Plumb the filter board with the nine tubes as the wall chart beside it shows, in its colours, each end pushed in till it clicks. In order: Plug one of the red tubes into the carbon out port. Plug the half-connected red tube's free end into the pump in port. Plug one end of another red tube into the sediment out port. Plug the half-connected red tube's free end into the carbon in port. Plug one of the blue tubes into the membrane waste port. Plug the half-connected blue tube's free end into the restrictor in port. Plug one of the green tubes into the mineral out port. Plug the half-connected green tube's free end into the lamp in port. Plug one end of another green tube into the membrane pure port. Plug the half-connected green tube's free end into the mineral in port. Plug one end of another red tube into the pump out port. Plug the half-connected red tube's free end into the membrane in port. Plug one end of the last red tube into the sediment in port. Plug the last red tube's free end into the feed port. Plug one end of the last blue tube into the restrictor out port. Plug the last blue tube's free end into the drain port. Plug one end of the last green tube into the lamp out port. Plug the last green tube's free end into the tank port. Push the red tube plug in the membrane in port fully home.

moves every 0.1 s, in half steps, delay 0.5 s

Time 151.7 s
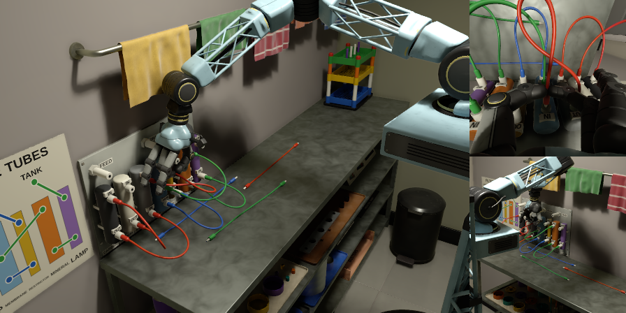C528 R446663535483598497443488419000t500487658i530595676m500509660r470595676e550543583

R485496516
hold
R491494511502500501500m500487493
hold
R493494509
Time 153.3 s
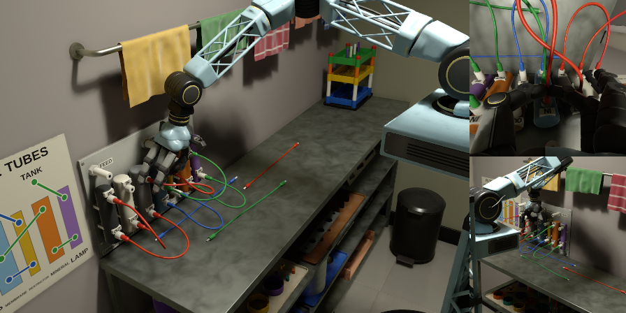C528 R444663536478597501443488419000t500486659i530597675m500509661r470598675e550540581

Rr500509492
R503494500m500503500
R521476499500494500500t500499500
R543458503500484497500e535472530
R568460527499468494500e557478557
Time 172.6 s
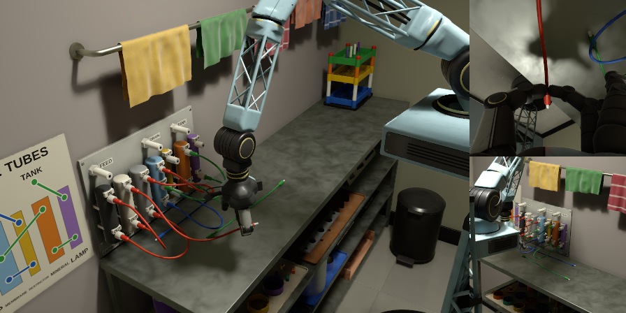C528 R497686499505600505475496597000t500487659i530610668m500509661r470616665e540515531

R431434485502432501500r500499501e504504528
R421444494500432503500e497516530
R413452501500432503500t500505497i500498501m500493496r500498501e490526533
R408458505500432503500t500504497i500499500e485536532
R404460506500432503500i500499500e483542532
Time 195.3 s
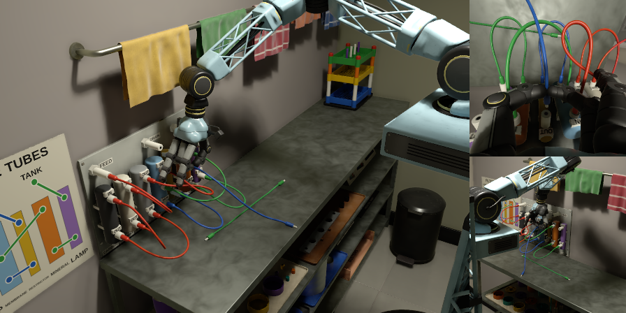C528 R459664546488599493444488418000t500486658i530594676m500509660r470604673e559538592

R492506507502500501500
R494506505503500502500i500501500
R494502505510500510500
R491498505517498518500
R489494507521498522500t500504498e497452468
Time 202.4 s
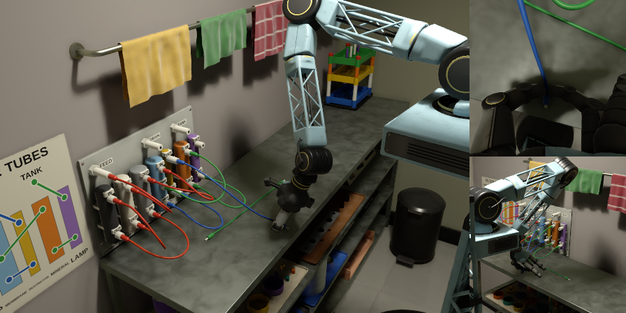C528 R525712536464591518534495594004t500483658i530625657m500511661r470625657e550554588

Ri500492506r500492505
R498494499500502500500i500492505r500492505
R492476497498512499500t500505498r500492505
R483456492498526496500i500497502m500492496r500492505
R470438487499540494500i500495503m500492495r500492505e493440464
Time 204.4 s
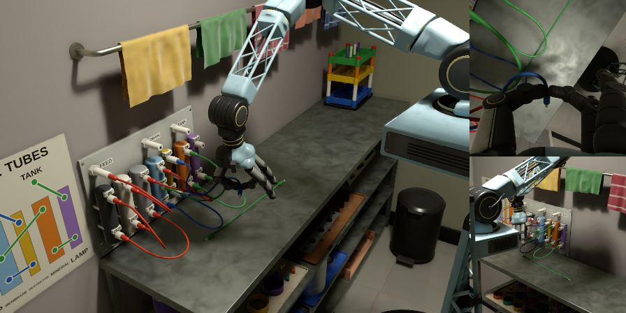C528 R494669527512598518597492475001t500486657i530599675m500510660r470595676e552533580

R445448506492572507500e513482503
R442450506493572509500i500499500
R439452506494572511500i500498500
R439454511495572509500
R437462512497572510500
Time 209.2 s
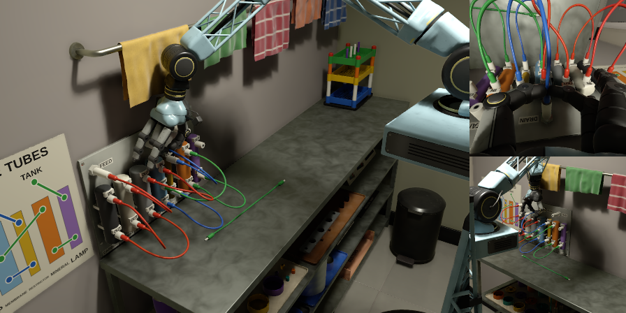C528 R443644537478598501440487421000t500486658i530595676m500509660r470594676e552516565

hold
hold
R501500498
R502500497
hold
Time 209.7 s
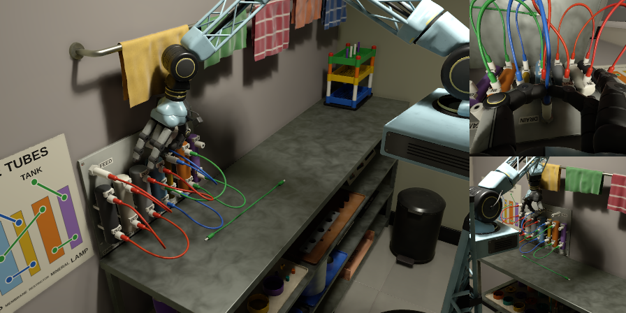C528 R443644536477597502440488421000t500486658i530595676m500509660r470594676e552515564

hold
Re501508511
Re504520528
Re505528539
Re505532542
Re505536542
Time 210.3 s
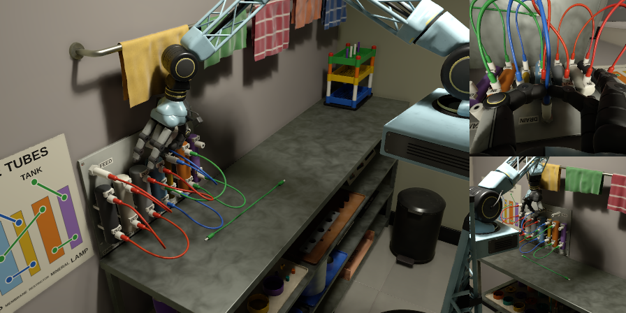C528 R443644536478597502440488421000t500486658i530595676m500509660r470594676e552515564

Re505538542
Re504540541
Rt500508496e504544541
Re505546539
Re503550538
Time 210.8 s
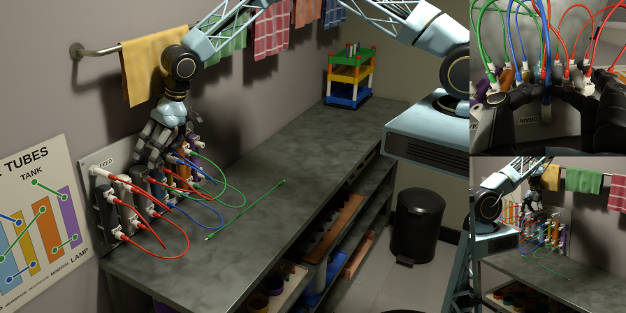C528 R443644536478597502440488421000t500486658i530595676m500509660r470594676e553523574

Re505552536
R501498498e504546531
Re502526517
hold
hold
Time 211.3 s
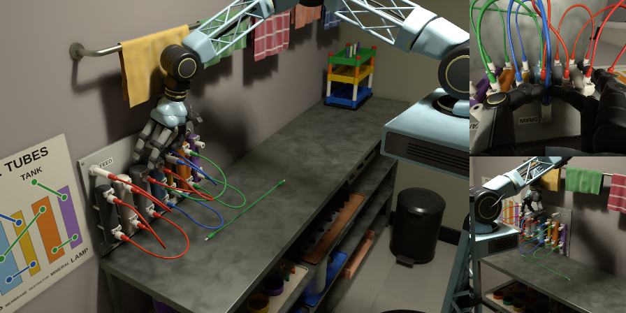C528 R443644536478598502440488421000t500486658i530595676m500509661r470594676e554535584

R500498500t500506496i500503499m500489493r500503499
R500496500500502500500t500501498i500514492m500497496r500513493
Rt500495500i500520488m500506499r500525485
Rt500493500i500525483m500509499r500521487
Rt500493500i500518487m500509500r500515490
R504494501t500496500m500506501r500509492
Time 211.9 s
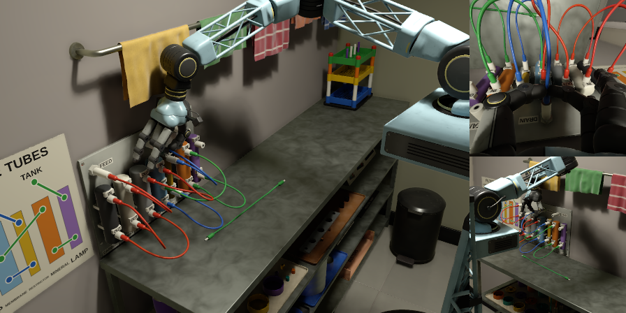C528 R443644536478597502440488421000t500486658i530595676m500509661r470594676e555541588

R520480498500504500500m500502500r500506495
R540466498500508500500
R569466513498516499500i500501499e547452524
R592478531498522496500e561450535
R600500550498526496500t500501500e568456540
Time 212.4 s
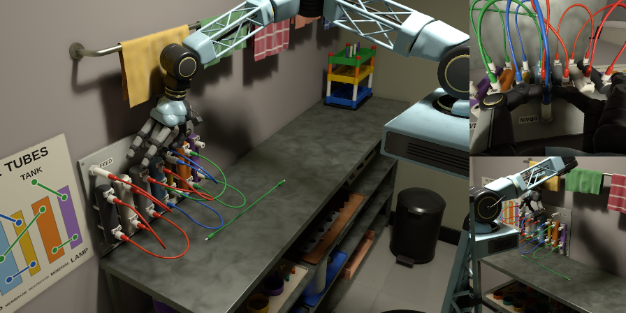C528 R443643536478597502440488421015t500480658i530622659m500518660r470620661e555540588

R600518557498530496500e568466540
R598532563496532495500e565476537
R594538565496534495500e560482534
R590546567496538492500e553490533
R584552568495540494500e547496531
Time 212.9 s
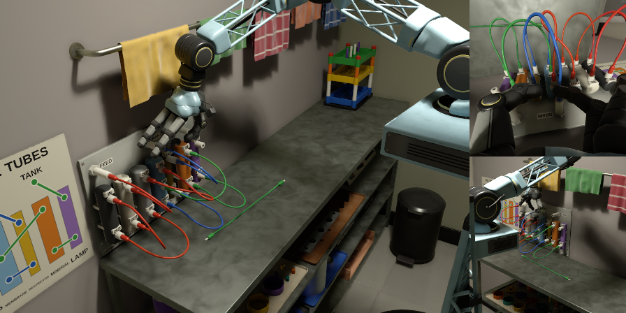C528 R460637540479598504429488430017t500479658i530625657m500519660r470625657e568528595

R579560568496542495500e542502530
R574564568496544495500e538510529
R573568566494544495500e535518530
R570572567494544495500e535522530
R571574565495546496500e534526531
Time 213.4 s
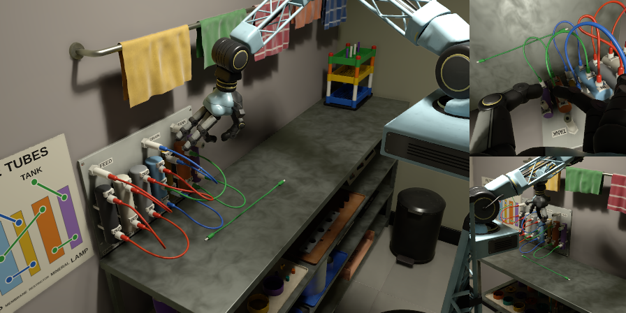C528 R488648559485599508408489461016t500480658i530625657m500519660r470625657e585523605

R569576561494546498500e534530531
R567578560494544498500e534532531
R567580560496542499500e535538533
R567582554496542499500e534546534
R566582551494542501500
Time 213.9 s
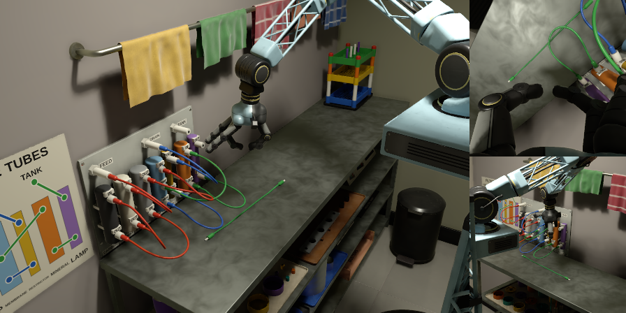C528 R508668578492599508400492503016t500480658i530625657m500519660r470625657e595528613

R560576549494538501500
R551566545497530500500e533542526
R537552537497522500500
R526538525499514502500
R513518513500508500500
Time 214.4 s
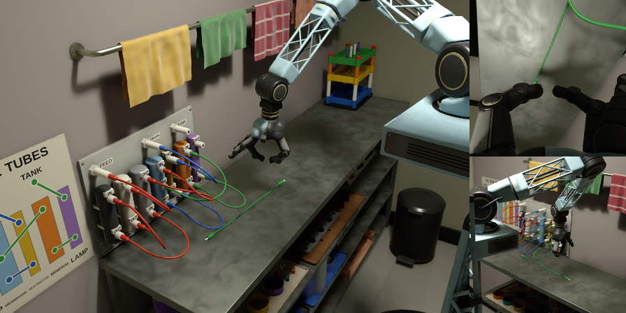C528 R525688591495600505409494540016t500480658i530625657m500519660r470625657e605539622

R503504502
hold
hold
R492520494500502500500
R483542489502506501500
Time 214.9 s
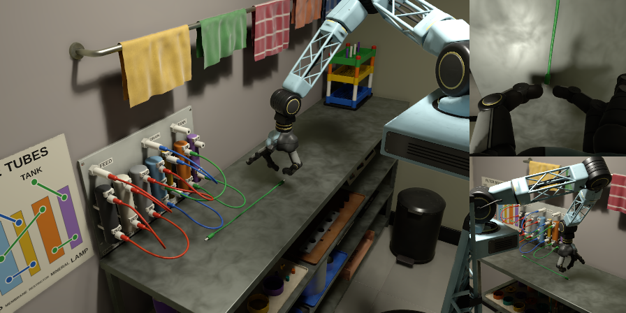C528 R536702601496600503420495560016t500480658i530625657m500519660r470625657e611547627

R483550489502508501500e473544502
R487544490500508500500e476544502
R494536495500506500500e482534501
R497530498502504501500t500501500m500499500e487528500
R498518499t500505500m500495500e494516501
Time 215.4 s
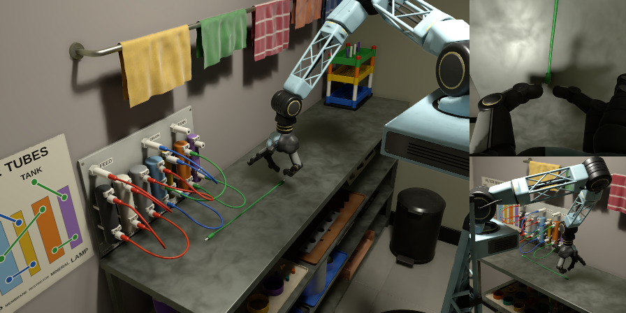C528 R534707600496600503422495562016t500480658i530625657m500519660r470625657e608551627

Re496506499
R499502502500500500500m500495500
Rt500503500m500495500
Rt500503501m500495500
R500500500t500498501m500499500
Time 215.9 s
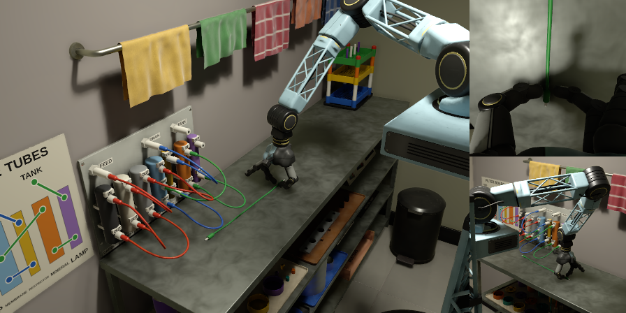C528 R532716599496600504425494566015t500480657i530625657m500518660r470625657e604559627

Rt500501499i500498502m500496497r500498502
Rt500504498i500493506m500491495r500493506
Rt500507497m500488494
Rt500504498i500492506m500493496r500493506
Rt500502499i500492506m500496498r500492506
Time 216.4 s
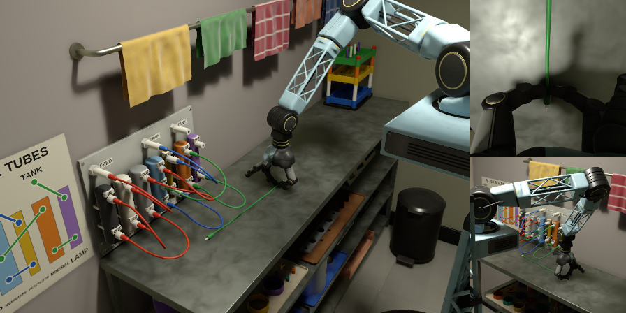C528 R532716599496600504425495566003t500485658i530625657m500512660r470625657e603559627

Ri500492506r500492506
Ri500492505r500493505
R501494498i500492505r500493504
R504476498500498500500t500503499i500492505m500495498
R510458497500496500500t500504499i500492505m500494497r500494503e518464499
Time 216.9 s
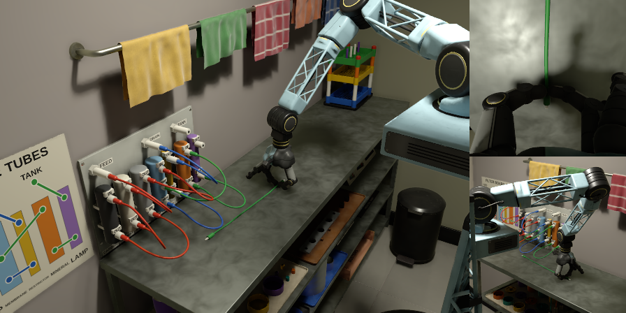C528 R532716599496600504425494566001t500486657i530615664m500510659r470616664e603559627

R533440493500486500500t500503499i500493504m500495498r500493504e534444499
R561434487501476498500r500493504e548430497
R584440479503464500500m500494497r500494503e556426496
R596448474502454501500t500504498i500497501m500493496e562428492
R589442470502444501500t500505498m500492496r500497501e556420483
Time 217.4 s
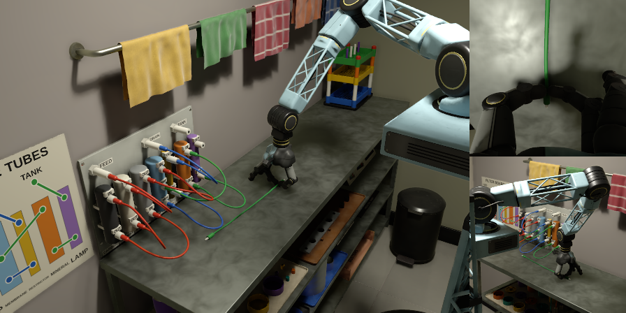C528 R533711599496600504424494565001t500486657i530604672m500510660r470605671e605555627

R570432468503436500500t500505497i500497501m500491495r500497501e542410472
R540424468503432500500t500506497i500498501m500490494e522402459
R513420470500432500500t500507496i500498501m500488493e506400449
R485422471500436500500e493412447
R462426473502440501500e487430452
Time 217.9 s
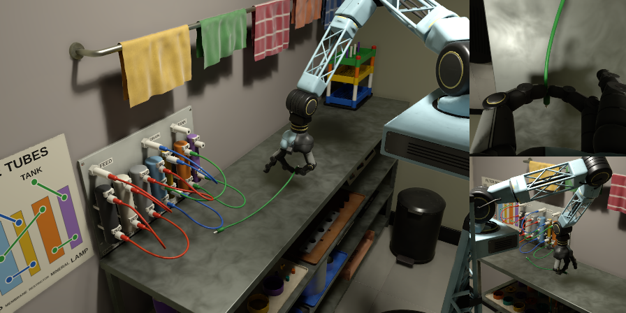C528 R554695593493600504406492532000t500486658i530597675m500510660r470597675e620534625

R437436474502444501500e480454464
R414444474500448500500e475482480
R396454475499456502500e465508496
R388464474499462502500e458524505
R384474476499468502500r500499500e447536510
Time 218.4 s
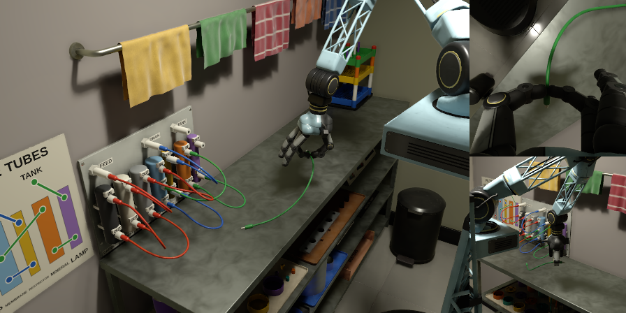C528 R557676585490599502403490477000t500486657i530595676m500509660r470595676e623510612

R383480478499474502500e441542507
R383486481500478503500e437544507
R383488481500480503500t500505498i500499500m500492496e432548503
R382492482500482503500t500504498m500493496e428550498
R383498485500482503500t500503499i500501500m500495498r500501500e426554494
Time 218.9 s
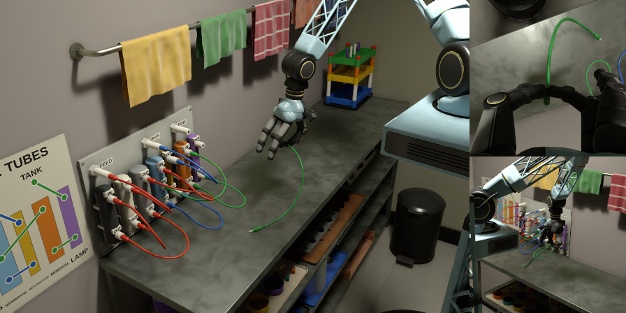C528 R528662578489599497424490436000t500487657i530595676m500509660r470595676e612512611

R389506490500484503500t500504498i500501500m500493496e429552490
R402514495500486503500t500505498m500492496e435554490
R426522501500490503500t500506497m500491495e449548494
R452526506500494503500m500490494e465538496
R477520507t500507496m500488493e481522498
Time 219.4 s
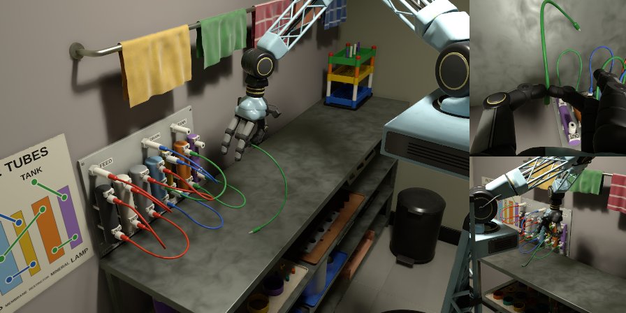C528 R499659573489599494436489424000t500486658i530594676m500509660r470594676e593526611

R494508505502500501500t500506496i500499500m500490494e494510501
R499500502t500505497m500491495r500499500
Rt500503498m500494497
Ri500501499r500501500
Ri500502499r500502499
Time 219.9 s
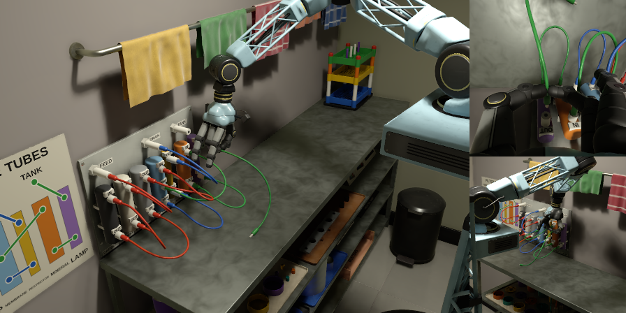C528 R478665573489599493444488418000t500487658i530595676m500509660r470595676e580538609

Ri500503499r500502499
Rr500502499
hold
hold
hold
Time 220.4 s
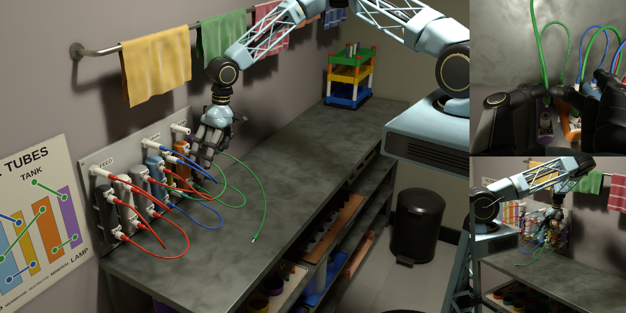C528 R478665573489599493444488418000t500486658i530595676m500509660r470596676e580538609

hold
hold
hold
hold
hold
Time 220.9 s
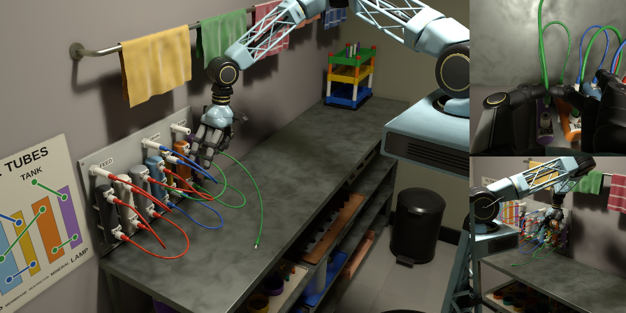C528 R478665573489599493444488418000t500486658i530597675m500509660r470597675e580538609

hold
hold
hold
hold
R489490507502504501500
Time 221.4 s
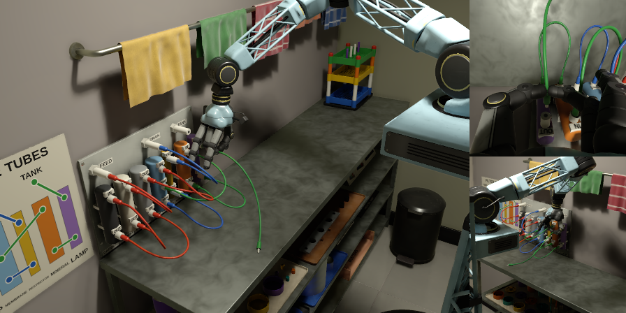C528 R478665573489599493444488418000t500486658i530597675m500509660r470597675e580538609

R482482514502510504500
R483488512
R489500507t500504498
R491506505502500501500
R491504505505500504500
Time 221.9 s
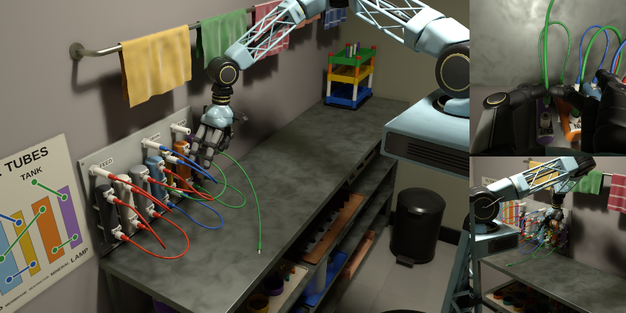C528 R478665573489599493444488418000t500486658i530597675m500509660r470597675e580538609

R492500507510500510500
R491496508515498517500
R490496510520498523500t500505498i500499500m500492496r500499501
R489496507522498524500t500506497i500498501m500491495r500498501e495450468
R485494509517498518500t500507496m500490494e494468478
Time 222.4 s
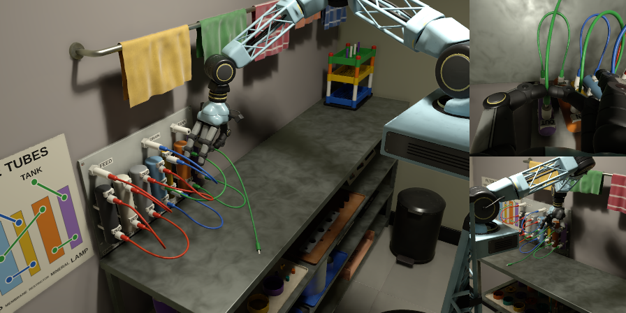C528 R474664576486599496441489420000t500486658i530597675m500509660r470597675e579537608

R483494515509498512500m500488493e496484489
R486496515t500508495m500487492
Ri500499500r500499500
hold
hold
